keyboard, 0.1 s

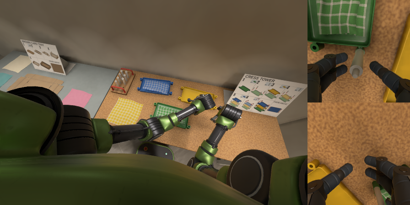R 450 723 248, 0 100 1, -74 0 -67, 20, tips 0 -19 145, 12 18 146, -12 18 146. L 316 749 324, -3 100 -8, 30 8 95, 37, tips 0 28 145, 12 -27 147, -12 -27 146. Base. Camera 846, 0 89 46, 100 0 0

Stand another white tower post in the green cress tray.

L> r3
